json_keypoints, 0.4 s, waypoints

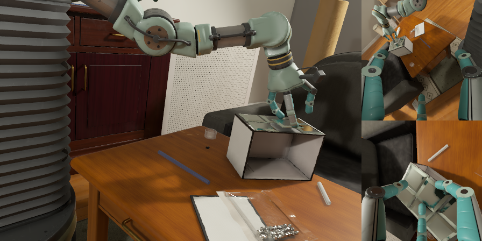R 661 -564 182, 44 -25 -87, -75 43 -50, 65, tips 0 -41 146, 34 21 146, -34 21 146. L 513 19 381, -13 -78 -61, -98 20 -4, 142, tips 0 82 147, 71 -41 147, -71 -41 147. Camera -84 -924 389, 64 69 -33, 76 -64 13
{"right": {"points": [608.9, -534.2, 286.2, 693.1, -581.8, 203.5, 629.3, -545.7, 161.1], "thumb": [0.0, -40.9, 146.2], "index": [34.1, 20.6, 146.2], "middle": [-34.4, 21.0, 145.9]}, "left": {"points": [528.5, 113.1, 454.0, 433.3, 35.1, 377.6, 592.2, 3.4, 384.1], "thumb": [0.0, 82.0, 146.6], "index": [71.1, -41.0, 146.5], "middle": [-71.1, -41.0, 146.5]}}

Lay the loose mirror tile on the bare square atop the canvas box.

{"right": {"points": [607.8, -536.0, 279.3, 686.6, -580.5, 193.1, 634.0, -550.7, 157.9], "thumb": [0.0, -43.5, 146.2], "index": [25.2, 20.7, 144.2], "middle": [-25.4, 20.3, 143.8]}, "left": {"points": [528.5, 113.0, 454.1, 433.2, 35.1, 377.7, 592.1, 3.4, 384.0]}}
